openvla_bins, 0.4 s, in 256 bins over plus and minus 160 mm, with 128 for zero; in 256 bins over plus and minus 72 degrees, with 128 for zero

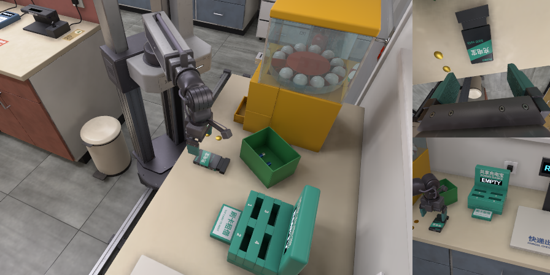R -21 11 924, -1 67 74, -40 68 -62, 94. Camera 1615, 1 -67 -75

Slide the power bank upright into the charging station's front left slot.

128 147 149 128 128 128 255
